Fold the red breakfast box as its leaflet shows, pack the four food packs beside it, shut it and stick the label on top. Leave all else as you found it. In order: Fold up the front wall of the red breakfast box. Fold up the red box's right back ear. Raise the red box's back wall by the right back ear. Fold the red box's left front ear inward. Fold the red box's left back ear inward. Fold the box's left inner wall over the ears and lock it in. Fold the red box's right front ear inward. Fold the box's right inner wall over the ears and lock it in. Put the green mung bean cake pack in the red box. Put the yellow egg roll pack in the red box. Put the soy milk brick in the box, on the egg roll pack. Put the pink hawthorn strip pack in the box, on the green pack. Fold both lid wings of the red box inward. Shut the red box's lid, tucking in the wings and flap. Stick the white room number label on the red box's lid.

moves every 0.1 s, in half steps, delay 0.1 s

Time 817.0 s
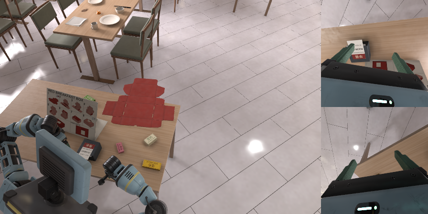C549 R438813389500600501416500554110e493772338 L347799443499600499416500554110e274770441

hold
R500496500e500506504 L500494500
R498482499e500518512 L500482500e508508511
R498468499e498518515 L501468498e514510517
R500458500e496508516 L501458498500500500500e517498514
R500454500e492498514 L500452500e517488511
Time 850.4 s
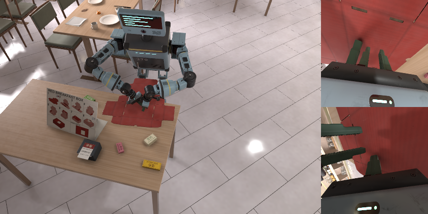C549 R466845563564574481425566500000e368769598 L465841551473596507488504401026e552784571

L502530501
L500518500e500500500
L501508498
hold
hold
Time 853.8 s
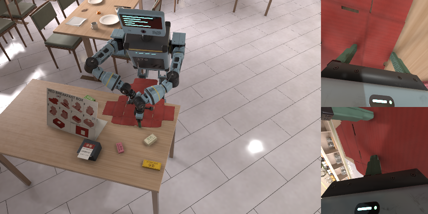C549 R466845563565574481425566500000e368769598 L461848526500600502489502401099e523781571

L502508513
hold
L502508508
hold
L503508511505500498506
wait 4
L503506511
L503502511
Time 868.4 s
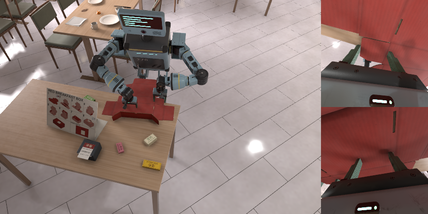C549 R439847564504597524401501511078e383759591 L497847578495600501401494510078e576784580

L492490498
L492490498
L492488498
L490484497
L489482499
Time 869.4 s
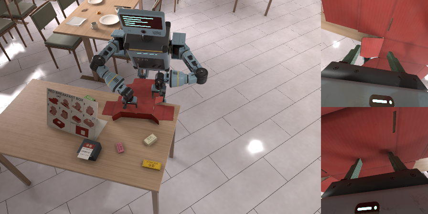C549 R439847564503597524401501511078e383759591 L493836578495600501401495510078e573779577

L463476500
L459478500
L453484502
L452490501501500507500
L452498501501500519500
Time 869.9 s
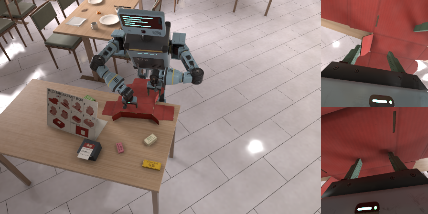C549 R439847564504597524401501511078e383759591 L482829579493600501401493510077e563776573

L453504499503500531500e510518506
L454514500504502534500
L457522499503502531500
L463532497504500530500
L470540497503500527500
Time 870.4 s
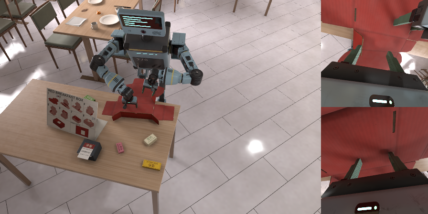C549 R439847564504597524401501511078e384759591 L471830580470595504405470509076e565782574

L471538498502500522500
L476532498501500514500
R497528501 L482534499500500512500
L488536498500500509500
L492532498501500507500
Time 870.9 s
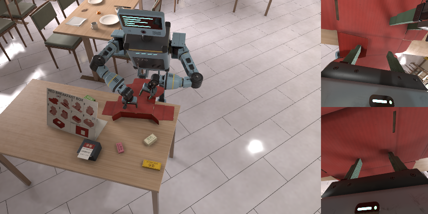C549 R439847564504597524401501511078e383759591 L466840581457590505410457509076e566791577

L495522497501500503500
L497516496
L499510497501500498495
R499530502 L507494495501500494500
L521476496499500486481
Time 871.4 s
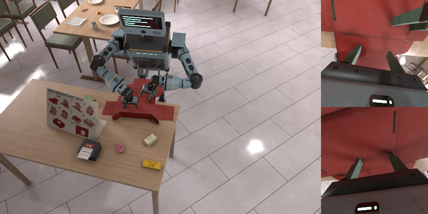C549 R439847564504597524401501511078e383760591 L466841581459591505409459509070e565791577

L539466499497500476500
L558472503496500466483
L572488506496500461500e500454491
L578502507498500462484e505462496
L569506504500500468500
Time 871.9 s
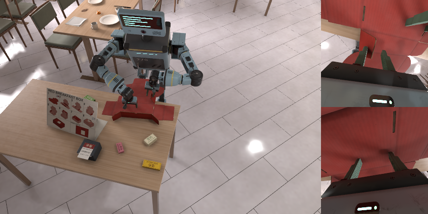C549 R439847564504597524401501511078e383759591 L484835583491600501401491510026e565780574

L550506500498500474489
L525502496
L508502498500500496500
hold
hold
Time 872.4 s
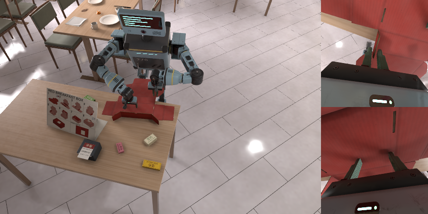C549 R439847564504597524401501511078e383759591 L489836583500600500401500510015e565778574

hold
L500502496500500500494
hold
L500502496501500498496
L500502496501500498497
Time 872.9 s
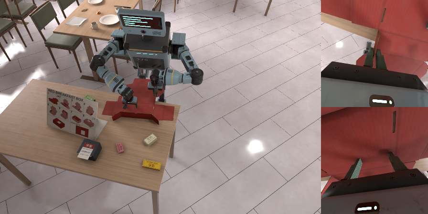C549 R439847564504597524401501511078e383759591 L489836583500600500401500510006e565778574

L499502497500500500497
hold
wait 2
L502502497500500500504
hold
hold
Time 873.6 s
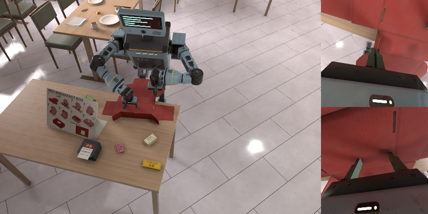C549 R439847564504597524401501511078e383759591 L488836583500600500401500510002e565778574

L499498490503498499500
L498492483505498498500
L498486471505498498500
L496484461504500500500
L494484453504498500500
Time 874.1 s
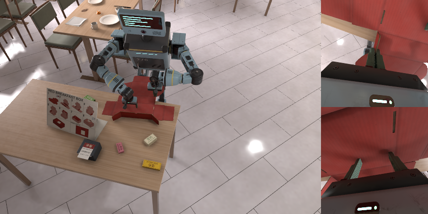C549 R440847563504597524401501511079e384759591 L488833579501600506401500511003e565777573

L493486446504498500500
L493490439506498501500
L493498439509496500500
L492508436506496501500
L493518439506498501500
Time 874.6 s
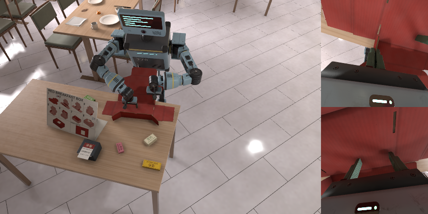C549 R440847563504597523401501512079e384759591 L487831567502599517401501511003e561777572

L494526444507498499500
L495532451507498499500e478508495
L497532460505498498500
L497534469503498499500
L497538480501498498500
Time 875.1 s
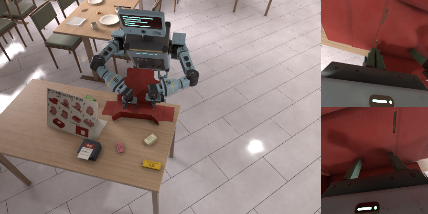C549 R440847563504597524401501512079e384759591 L486837555502597525400500510003e556779571

L498544492
L500552500
L500556504
L500546509
hold
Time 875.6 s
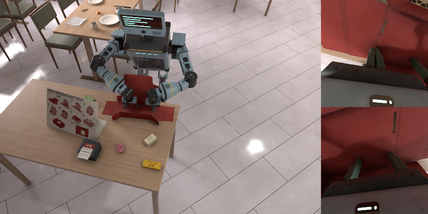C549 R440847563504597524401501511079e384759591 L485844554503597524400500510003e554783571

hold
hold
hold
L500520509
L500524509
L500524509
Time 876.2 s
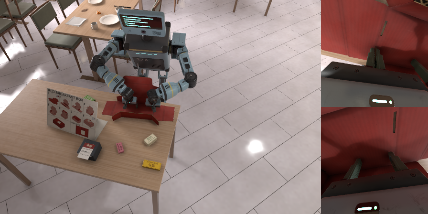C549 R440847563504597524401501511079e384759591 L486846554503597524400500510003e554784571

L500522509
L501524507
L501524507
L501522507
hold
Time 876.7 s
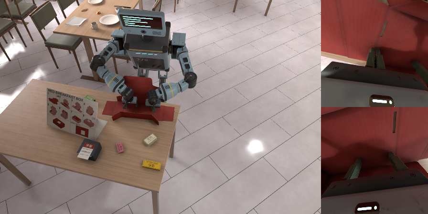C549 R440847563504597524401501511079e384759591 L485847554503597524400500510003e554784572

hold
R495504504502500508497 L501520507
R495474504502500508487 L501524507
R496434500499500506500e496454507 L502522505
R494406490495502502479e486438517
R484410475489504499500e478440522 L502524505
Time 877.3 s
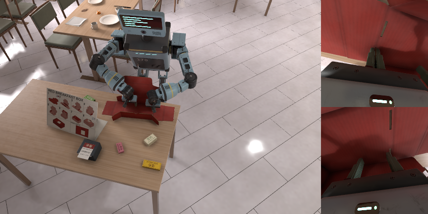C549 R439837563501597522401499511059e382751593 L485847554503597524400500510003e554784572

R474428460483504497475
R463444443482502499500
R454462431484500505481
R443480418488500509500e508494498
R438494406490500513487e523506488 L502526505
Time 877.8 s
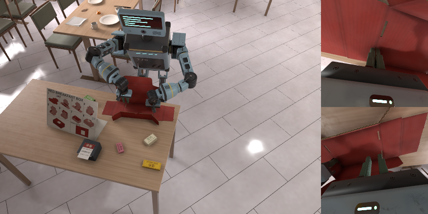C549 R429821549501600508401500513012e378744596 L485847554503597524400500510003e554784572

R440502402490500513500e530516483
R443512404493500512500
R454528410495500509500
R468548423497500505500 L502524505
R482574454
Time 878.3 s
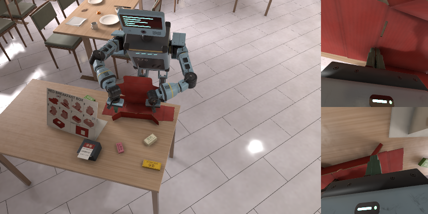C549 R414826523491600502401491514000e389755590 L485847554503597524400500510003e554784572

R495588488e514546492
R494570527498500499500
R488538555498500492500
R480514569497500480500
R483506575497500469500e391482552
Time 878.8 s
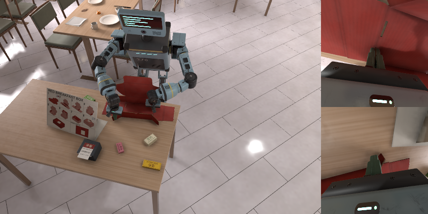C549 R411839529495600501401495514000e378758593 L485847554502597524400500510003e554784572

R499500575495500460500
R518498574496500454500
R542496560497498452500
R568500547496498457500e455526537
R584504522497498464500e490526506
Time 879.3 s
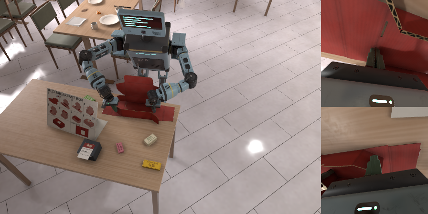C549 R418838549536593494408536513000e355761608 L486847555502597524401500510003e554784572

R577504493499500477500e516522484
R561508468501500487500e533522470
R549508454e543518464
R533510457e541514468
R518506467
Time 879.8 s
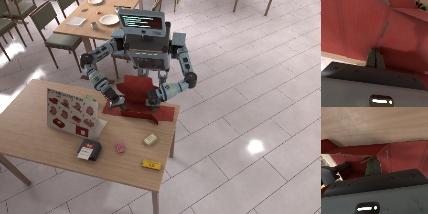C549 R433839543546588494413547513000e363766601 L486847555503597524401500510003e554784572

R492502498499500497500
R464496524498500492500
R438492546498502487500
R422490558499502486500e418502578
R417488559499500486500e424502584
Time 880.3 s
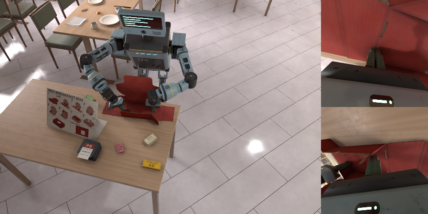C549 R425838548552585492416553512000e351767612 L486847555502597524400500510003e554784572

R419488560499498486500e431506587
R432492572501498487500
R449498579500500488500
R472500551499500493500
hold
